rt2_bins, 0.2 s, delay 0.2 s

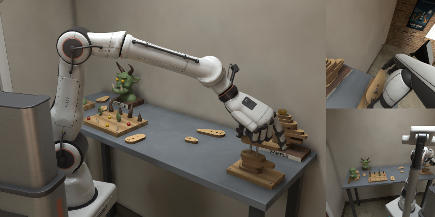R 263 -607 1000, 34 -14 -93, -38 -93 0, 94, tips 21 -12 176, 21 142 178, 9 64 89, -14 61 79, -31 60 72. Base. Camera -864 -646 1513, 89 30 -35, 31 -95 -1

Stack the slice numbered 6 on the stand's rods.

0 128 128 118 128 128 128 107 128 128 128 128 128 128 128 128 128 128 128 128 128 128 128 128 128 128
